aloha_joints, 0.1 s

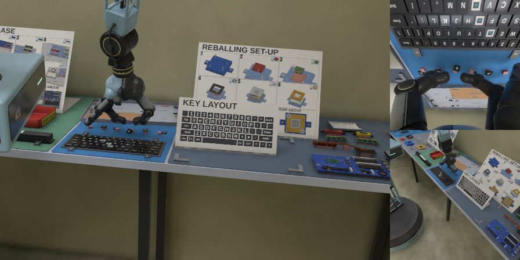R joints -42 48 21 120 84 -12 167, 366 543 37, 12 25 -96, -95 31 -3, 21, tips 0 -23 157, 30 125 157, 0 21 160, -30 125 157. Torso joints 538. Camera 330 -728 501, 18 92 -35, 98 -17 6
[-0.736, 0.830, 0.365, 2.087, 1.467, -0.217, 2.911, 0.14, 0.000, -0.023, 0.157, 0.030, 0.125, 0.157, 0.000, 0.021, 0.160, -0.030, 0.125, 0.157, 0.538]

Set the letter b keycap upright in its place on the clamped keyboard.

[-0.599, 0.889, 0.531, 2.101, 1.348, -0.347, 3.007, 0.14, 0.000, -0.023, 0.158, 0.030, 0.125, 0.157, 0.000, 0.021, 0.160, -0.030, 0.125, 0.157, 0.538]
